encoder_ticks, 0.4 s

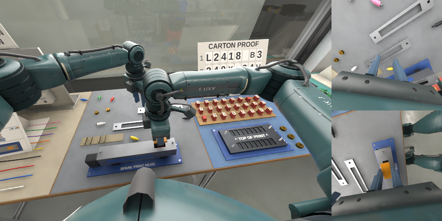R joints 86 22 -88 114 -93 92 2, 354 -27 924, 0 0 -100, -100 0 0, 23. L joints 93 10 -98 64 96 -85 8, 552 37 924, 0 1 -100, -71 -70 0, 35. Torso joints 369. Base. Head -8 45. Camera 110 -11 1299, 70 -10 -71, -14 -99 0
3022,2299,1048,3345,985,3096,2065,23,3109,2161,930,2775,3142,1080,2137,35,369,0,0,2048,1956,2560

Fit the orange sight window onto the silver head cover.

2996,2293,1023,3336,949,3073,2058,0,3109,2161,930,2775,3142,1080,2138,35,369,0,0,2048,1956,2560
